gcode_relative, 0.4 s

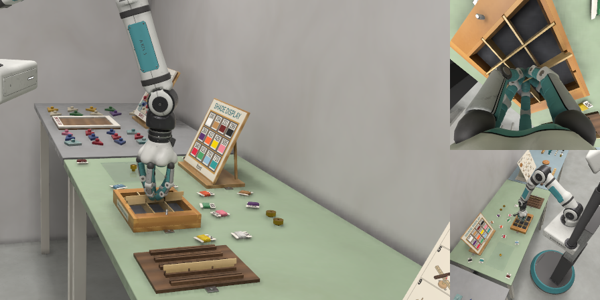R 510 60 918, -6 8 -99, 33 -94 -9, 11, tips 0 -10 145, 10 -3 147, 8 13 147, -8 13 146, -8 -1 150. Base. Camera 628 -1532 1394, 4 98 -21, 100 -3 6

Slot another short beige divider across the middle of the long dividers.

G91 G1 X0.4 Y-0.6 Z-10.4 A0.3 B-1.4 C0.0 S0.0
M100 (index) 1.1 0.1 0.6
